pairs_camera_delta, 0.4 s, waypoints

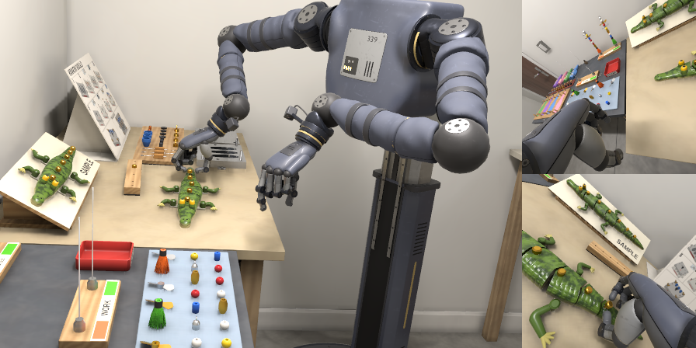R -194 -1 1651, -14 95 28, -98 -9 -19, 11, tips 18 29 106, 18 65 108, 6 44 71, -10 41 63, -22 40 56. L 32 60 1263, -9 95 29, 80 -11 58, 34, tips 15 -13 124, 15 -80 125, 6 -43 74, -10 -41 66, -21 -39 60. Base. Camera 527, 9 -95 -29

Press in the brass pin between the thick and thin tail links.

R: position x=+1 y=-11 z=-4 rotation rx=+0.2 ry=-0.3 rz=-0.6 grip=+1 thumb thumb_x=+0 thumb_y=+0 thumb_z=+0 index index_x=-1 index_y=+0 index_z=+0 middle middle_x=+0 middle_y=+0 middle_z=+3 ring ring_x=+0 ring_y=+0 ring_z=+2 little little_x=+1 little_y=-1 little_z=+3 | L: position x=+0 y=+0 z=+0 rotation rx=+0.0 ry=+0.3 rz=+0.2 grip=+1 thumb thumb_x=+0 thumb_y=+0 thumb_z=+0 index index_x=+0 index_y=+0 index_z=+0 middle middle_x=+0 middle_y=-1 middle_z=-1 ring ring_x=+0 ring_y=+0 ring_z=-1 little little_x=+0 little_y=+0 little_z=-1 | base forward=+0 left=+0 turn_left=+0.0
